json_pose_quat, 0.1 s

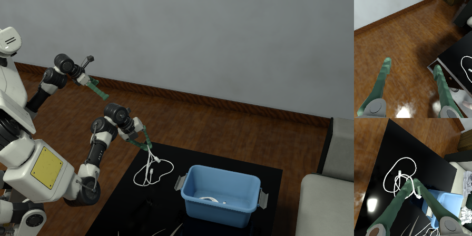R 718 -73 169, 54 -1 -84, 82 -22 53, 3. L 651 349 248, 65 7 -76, 2 -100 -7, 124. Camera 144 -1433 1317, 39 73 -56, 89 -46 2
{"right": {"position": [0.718, -0.073, 0.169], "rotation": [0.178, 0.750, 0.599, 0.216], "gripper": 0.003}, "left": {"position": [0.651, 0.349, 0.248], "rotation": [0.039, -0.938, 0.001, -0.345], "gripper": 0.124}}

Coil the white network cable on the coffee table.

{"right": {"position": [0.735, -0.068, 0.134], "rotation": [0.139, 0.846, 0.481, 0.186], "gripper": 0.000}, "left": {"rotation": [0.038, -0.938, 0.001, -0.346]}}
